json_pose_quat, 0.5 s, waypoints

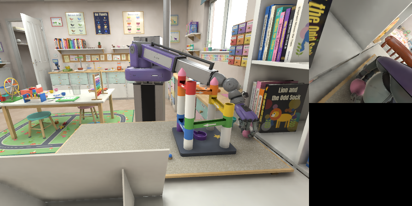R 518 611 51, 0 0 -100, 86 51 0, 29, tips 15 26 121, 23 69 123, 5 69 122, -8 29 72, -16 31 62. Base. Camera 1247 318 415, -94 -18 -30, -18 98 -2
{"arm": {"position": [0.518, 0.611, 0.051], "rotation": [0.001, 0.497, 0.868, 0.000], "gripper": 0.029, "thumb": [0.015, 0.026, 0.121], "index": [0.023, 0.069, 0.123], "middle": [0.005, 0.069, 0.122], "ring": [-0.008, 0.029, 0.072], "little": [-0.016, 0.031, 0.062]}, "base": [0.000, 0.000, 0.000]}

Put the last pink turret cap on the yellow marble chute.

{"arm": {"position": [0.541, 0.587, 0.125], "rotation": [0.002, 0.499, 0.867, 0.000], "gripper": 0.015, "thumb": [0.016, 0.039, 0.117], "index": [0.023, 0.061, 0.121], "middle": [0.006, 0.063, 0.121], "ring": [-0.008, 0.028, 0.065], "little": [-0.016, 0.031, 0.057]}}
